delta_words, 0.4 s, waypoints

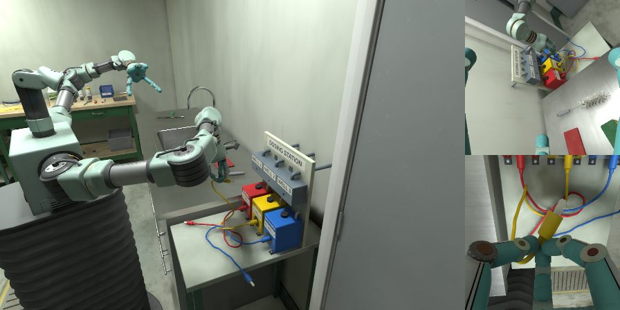R -59 500 860, 13 99 -3, -15 -1 -99, 0, tips 0 -13 144, 6 4 142, -2 2 146. L -403 188 1200, 57 38 -73, -81 43 -40, 142, tips 0 82 147, 71 -41 147, -71 -41 147. Base. Camera 1580, -1 42 91, 100 2 0

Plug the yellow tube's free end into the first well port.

R right 46 up 5 away 49 tipaway 1 ccw 25 tipright 5 open 28t500523486i475485479m531482469 L right 0 B500500500
